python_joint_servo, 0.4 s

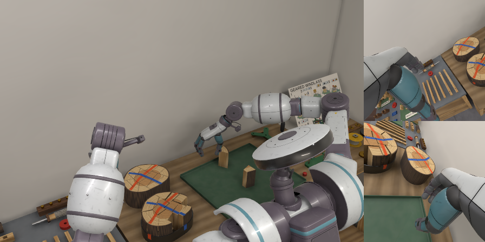R joints 132 51 -113 99 113 -43 -25, 757 -161 177, 2 1 -100, 47 88 2, 53, tips 21 21 153, 30 95 154, 6 95 155. L joints 107 94 -30 122 100 -101 31, 434 475 515, 0 0 -100, -100 0 0, 119, tips 21 14 152, 30 -130 154, 6 -130 154. Torso joints 457. Base. Camera -607 812 1368, 73 -44 -52, -52 -85 -1
right.servo_j([2.297, 0.881, -1.966, 1.724, 1.981, -0.743, -0.431])
right.gripper.move(0.053)
right.move_thumb(0.021, 0.021, 0.153)
right.move_index(0.030, 0.095, 0.154)
right.move_middle(0.006, 0.095, 0.155)
left.servo_j([1.863, 1.633, -0.523, 2.133, 1.746, -1.760, 0.541])
left.gripper.move(0.119)
left.move_thumb(0.021, 0.014, 0.152)
left.move_index(0.030, -0.130, 0.154)
left.move_middle(0.006, -0.130, 0.154)
torso.move(0.457)
base.move(0.000, 0.000, 0.000)

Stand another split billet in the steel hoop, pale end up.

right.servo_j([2.169, 0.910, -1.831, 1.444, 2.213, -1.002, -0.959])
left.servo_j([1.861, 1.634, -0.526, 2.133, 1.745, -1.757, 0.539])
torso.move(0.458)
